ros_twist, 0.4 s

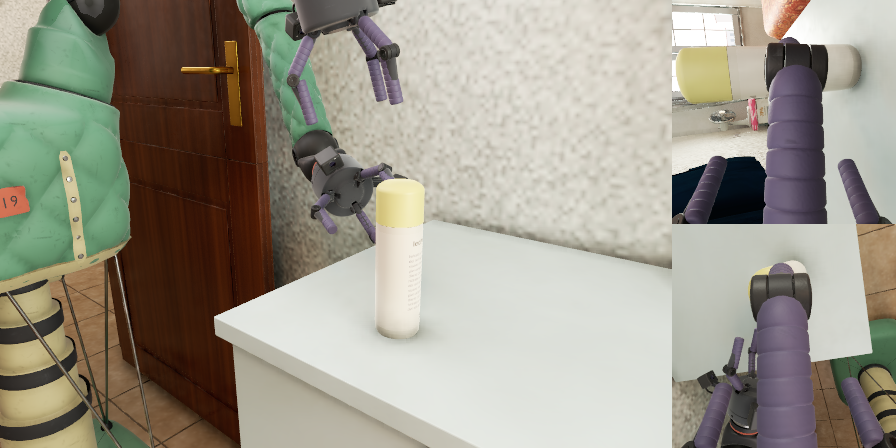R 654 184 266, 21 15 -97, 27 -96 -9, 102. L 612 260 106, 85 -46 -26, -43 -33 -84, 102. Camera 1012 -275 319, -63 72 -30, 76 65 -1

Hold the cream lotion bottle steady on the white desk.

right_twist: {linear: {x: -0.002, y: 0.000, z: 0.001}, angular: {x: 0.00, y: 0.00, z: 0.00}}
right_gripper: {position: 0.102}
left_twist: {linear: {x: -0.001, y: 0.000, z: 0.001}, angular: {x: 0.00, y: 0.00, z: 0.00}}
left_gripper: {position: 0.102}
